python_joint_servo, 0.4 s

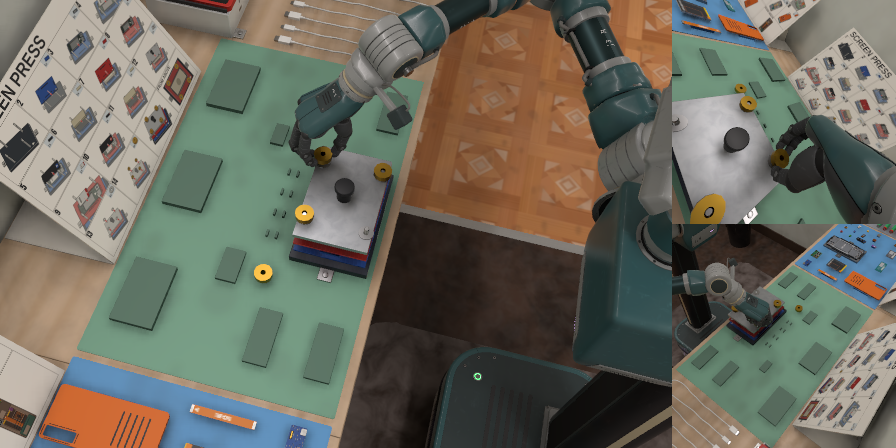R joints 110 62 -103 114 -94 57 -156, 525 -153 93, 0 -1 -100, 85 53 -1, 22, tips 16 28 124, 24 65 125, 6 64 125, -10 42 56, -22 42 51. Torso joints 589. Base. Camera 351 498 1051, 11 -48 -87, -97 -26 2
arm.servo_j([1.915, 1.077, -1.792, 1.997, -1.641, 0.987, -2.722])
arm.gripper.move(0.022)
arm.move_thumb(0.016, 0.028, 0.124)
arm.move_index(0.024, 0.065, 0.125)
arm.move_middle(0.006, 0.064, 0.125)
arm.move_ring(-0.010, 0.042, 0.056)
arm.move_little(-0.022, 0.042, 0.051)
torso.move(0.589)
base.move(0.000, 0.000, 0.000)

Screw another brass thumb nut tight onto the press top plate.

arm.servo_j([1.907, 1.079, -1.795, 2.000, -1.651, 0.979, -2.719])
arm.gripper.move(0.007)
arm.move_thumb(0.017, 0.040, 0.121)
arm.move_index(0.023, 0.059, 0.124)
arm.move_middle(0.006, 0.058, 0.123)
arm.move_ring(-0.011, 0.042, 0.056)
arm.move_little(-0.021, 0.041, 0.052)
